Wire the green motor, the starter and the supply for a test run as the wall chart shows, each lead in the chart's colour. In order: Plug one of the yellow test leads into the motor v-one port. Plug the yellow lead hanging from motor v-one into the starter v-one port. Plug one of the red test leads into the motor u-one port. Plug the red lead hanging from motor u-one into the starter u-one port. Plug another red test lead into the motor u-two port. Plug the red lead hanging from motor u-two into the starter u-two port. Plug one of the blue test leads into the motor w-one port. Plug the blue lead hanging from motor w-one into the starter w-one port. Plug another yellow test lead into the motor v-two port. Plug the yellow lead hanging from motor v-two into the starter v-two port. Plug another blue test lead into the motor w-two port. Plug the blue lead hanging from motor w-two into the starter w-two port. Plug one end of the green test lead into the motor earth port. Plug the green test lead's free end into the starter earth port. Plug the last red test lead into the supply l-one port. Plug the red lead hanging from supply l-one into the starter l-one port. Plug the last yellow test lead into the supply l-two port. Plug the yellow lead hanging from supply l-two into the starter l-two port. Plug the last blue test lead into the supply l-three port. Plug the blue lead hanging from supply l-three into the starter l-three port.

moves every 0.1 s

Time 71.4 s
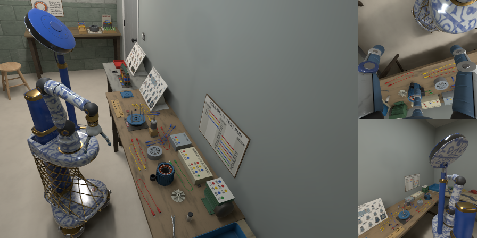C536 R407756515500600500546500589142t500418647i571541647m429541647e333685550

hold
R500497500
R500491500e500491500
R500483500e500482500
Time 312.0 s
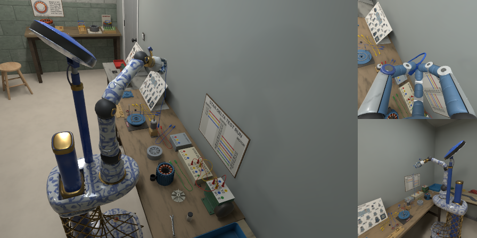C536 R497654589545548575588487455004t500488644i506507643m494507643e437664478

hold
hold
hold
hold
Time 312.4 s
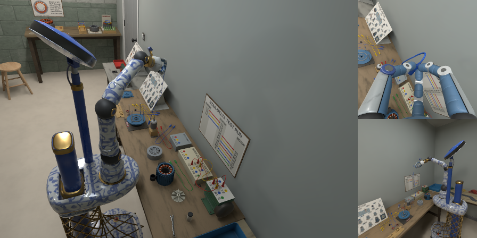C536 R497654589545548575588487455004t500488644i506507643m494507643e437664478

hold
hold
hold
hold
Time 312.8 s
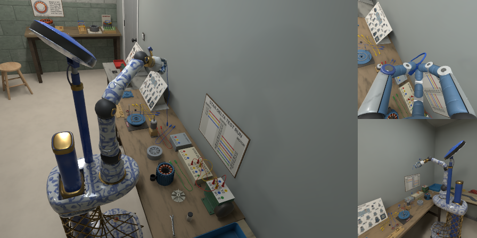C536 R497654589545548575588487455004t500488644i506507643m494507643e437664478

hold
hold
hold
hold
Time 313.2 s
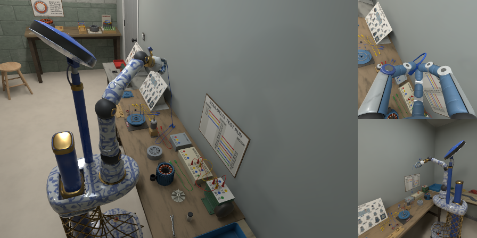C536 R497654589545548575588487455004t500488644i506507643m494507643e437664478

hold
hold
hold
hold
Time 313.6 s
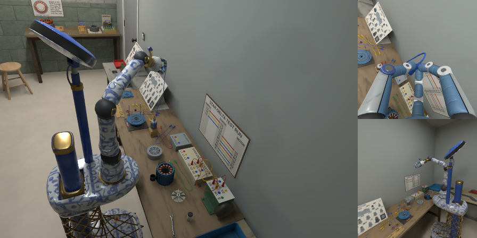C536 R497654589545548575588487455004t500488644i506507643m494507643e437664478

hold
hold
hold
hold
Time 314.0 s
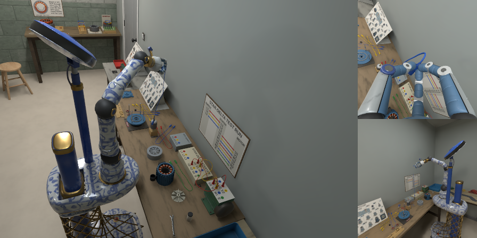C536 R497654589545548575588487455004t500488644i506507643m494507643e437664478

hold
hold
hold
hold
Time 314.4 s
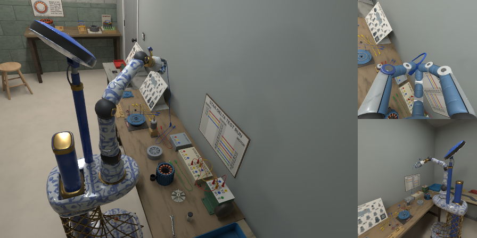C536 R497654589545548575588487455004t500488644i506507643m494507643e437664478

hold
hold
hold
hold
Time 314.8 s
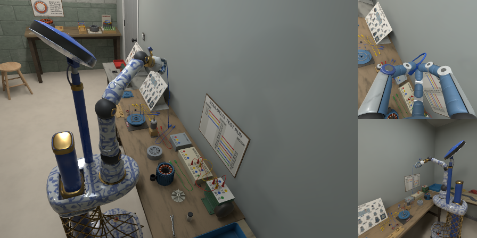C536 R497654589545548575588487455004t500488644i506507643m494507643e437664478

R504500487
R509500474500501500500
R510499469500504503500
R509500473499507506500
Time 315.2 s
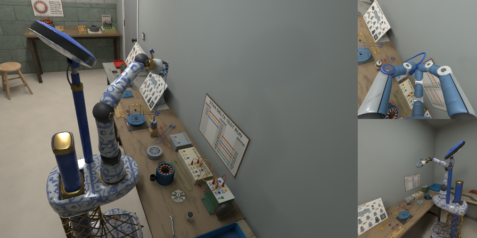C536 R500654579547549573587489452004t500488644i506507643m494507643e436665472

R509501474498511509500t500514492i487489489m512489490
R510501469498513510500t500517490i484487486m515487487
R512501464498515510500t500519489i481486484m518486485
R513501461498516510500t500520488i480485483m519485483
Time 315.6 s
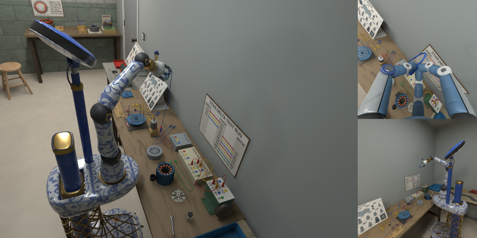C536 R505655565552557563577500436004t500488644i506507643m495508643e434665470

R514501459498516509500t500520488m520484483e498501495
R515501456498516508500t500520488i480484482
R515501453499517508500
R514501452499517507500
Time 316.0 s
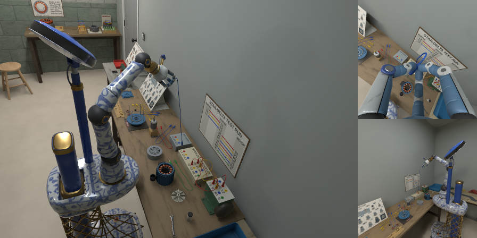C536 R511656546558565550560507420004t500489644i506507643m495508643e432666468

R513501452499517507500
R512502451500518506500
R511503451500519506500e494502495
R509504451500520507500e495502497
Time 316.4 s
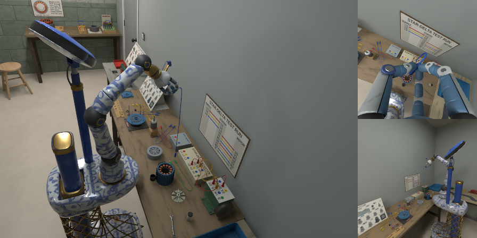C536 R515657528562569536540512409004t500489644i506507643m495508643e428667465

R508505451501522508500e495501500
R506507452501523509500e494500503
R503509453501525509500e494499504
R500510455501526509500
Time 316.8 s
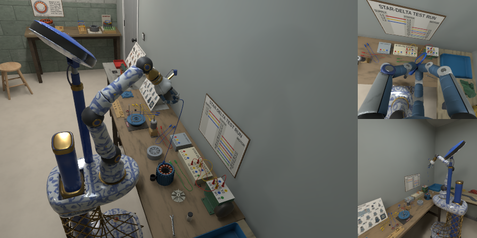C536 R517661505561577515502518402004t500489644i506507643m495508643e426667465

R497511458501527508500
R494512461501527508500
R493515465501528508500
R493518468501529509500
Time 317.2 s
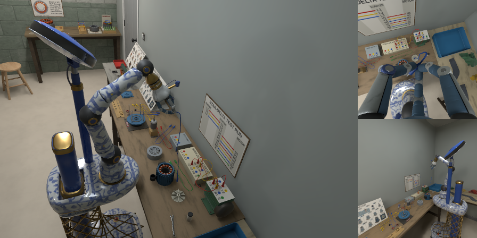C536 R515666490556583498468519407004t500489644i506507643m495508643e422667467

R492524472503529513500
R492529476505526516500e507497509
R493527480505520515500
R492522483504514511500
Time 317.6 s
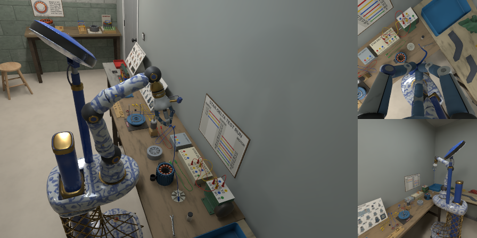C536 R510678478533593487432514428004t500489644i506507643m495508643e424666471

R491523487502508506500
R491526490
R492522493
R493516496
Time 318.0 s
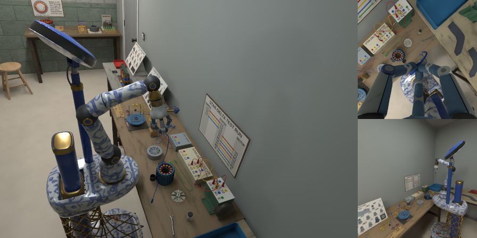C536 R507688474529595486428512432004t500489644i506507643m495508643e419667468

R495511499
R497509500t500518490i482486485m517485485
R499508500t500513493i487489490m512489490
R500508500
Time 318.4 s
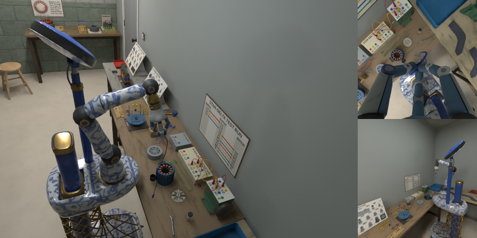C536 R506692474529595486428512432004t500489644i506507643m495508643e416669466

R500508500e498502495
R500509500e498502494
R500511500
R500513500499500501500
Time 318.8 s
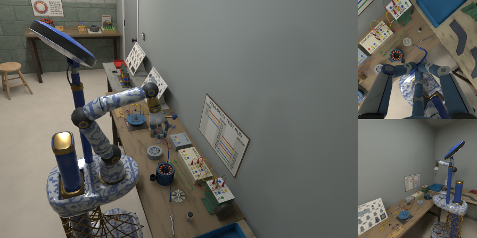C536 R506696474529595486428512432004t500489644i506507643m495508643e415669464

R502515501497504507500
R505518502494509513500
R509525504490513520500
R512530503488515523500
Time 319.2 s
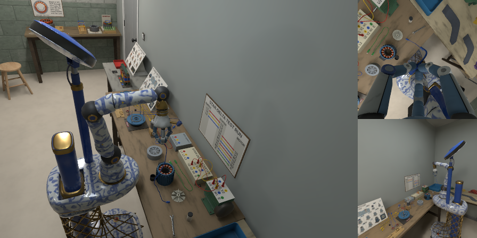C536 R507705475505596474419489442004t500489644i506507643m495508643e424666472

R520535501490509522500
R529536499496501517500
R535533497505489508500t500515492i486488489m513488489
R538529494512480499500t500517490i483486486m516486486
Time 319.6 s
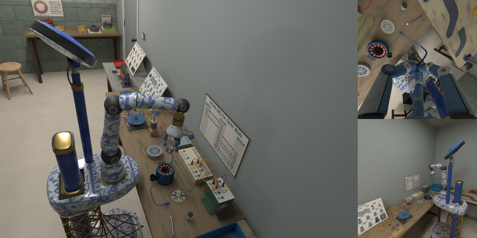C536 R520720474487595472426472439004t500489644i506507643m495508643e445664487

R539525492516474493500t500519488i480485483m518485483
R540522492518472489500t500520488i479484482m520484482
R541521493517471486500
R540521492515470484500
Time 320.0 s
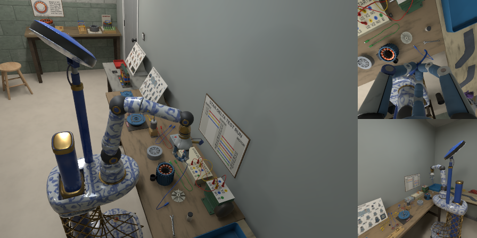C536 R537730471508600494455498411004t500489644i506507643m495508643e451665488

R540521492513471483500
R540521493512472482500
R539520492510473480500
R537519492508474479500
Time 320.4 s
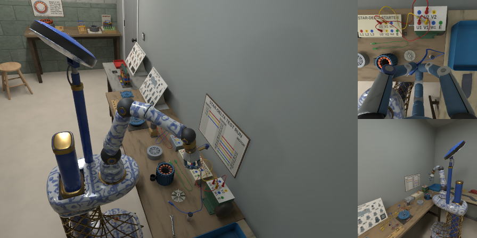C536 R554739468529594516496519402003t500489644i506507643m495508643e459667488

R536519492507476478500
R536519493506477477500
R536519493504478476500
R536519493503479475500
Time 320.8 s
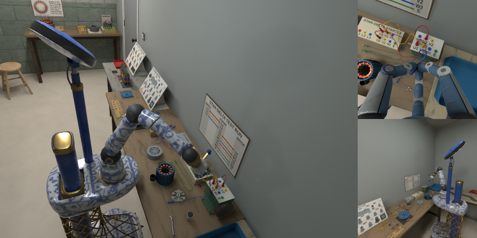C536 R568747466545583534530521407003t500489644i506507643m495508643e471671484

R537520493502480474500
R538521494501481472500
R538521495501484470500
R538522498502487468500
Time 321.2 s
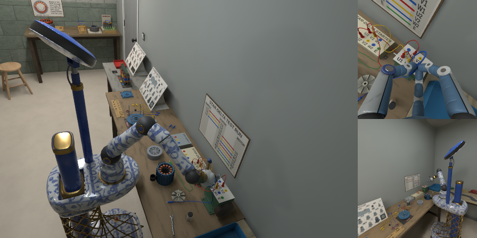C536 R586757464563558551561503421003t500489644i506507643m495508643e485680473

R535524503504493467500
R531527507506498468500
R522534509507502474500
R515540508507504481500
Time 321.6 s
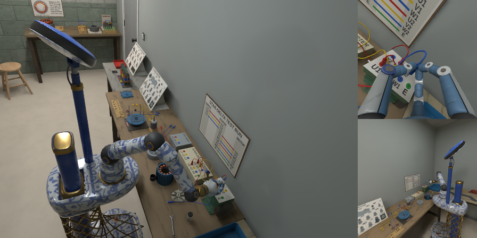C536 R598770466578526557561485422003t500489644i506507643m495508643e497694462

R508536506504503489500
R503527503
R500513501t500517490i482486485m517485485
R499504501500500499500t500513493i487489490m512488490
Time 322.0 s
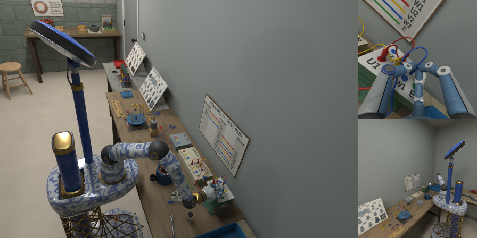C536 R599780467581519555558483421004t500489644i506507643m495508643e503704458

hold
hold
hold
hold
R498501499501500497500
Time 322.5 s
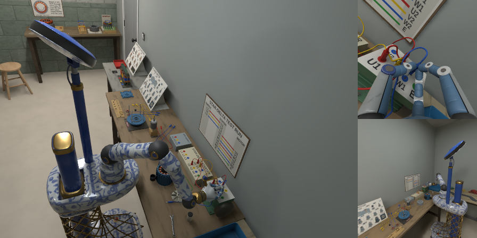C536 R599780467581519556558482421004t500489644i506507643m495508643e503704458

R497502498502500494500
R497503498e504508498
R499503499
hold
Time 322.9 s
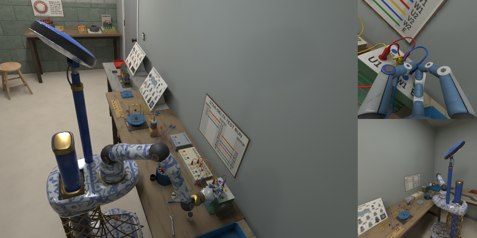C536 R598780467582514556558481421004t500489644i506507643m495508643e504707457

hold
hold
R499501500
R499503500
R500503500
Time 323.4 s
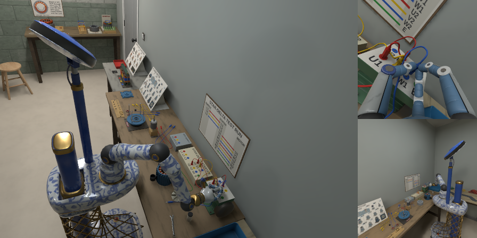C536 R598781467582514556557481421004t500489644i506507643m495508643e504707457

R501502500
R501502500
hold
R500501500
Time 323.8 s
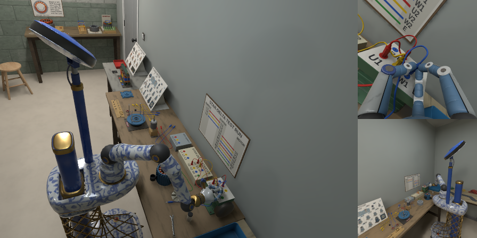C536 R598782467582514556558481421004t500489644i506507643m495508643e505708457

R500502501
hold
R500501500t500514492i486488488m513488488
Rt500516491i483486486m516486486
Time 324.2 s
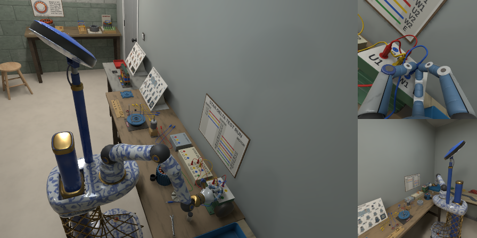C536 R598783467582514556557481420004t500489644i506507643m495508643e505708457

Rt500519489i480485483m518485483
Rt500521487i478483480m521483480
R499502499498500503500t500522486i477483479m522482479
R497502498496500506500i477482478m522482478
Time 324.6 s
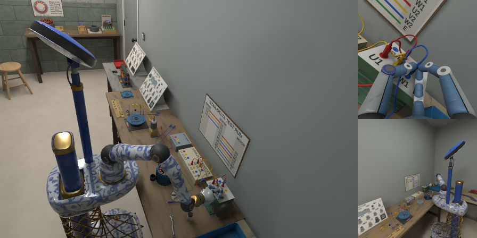C536 R598783467582515556558481421003t500490644i506508643m495508643e505708457

R496503498495500507500
R496505498495500507500
R497506497496500506500
R498506498
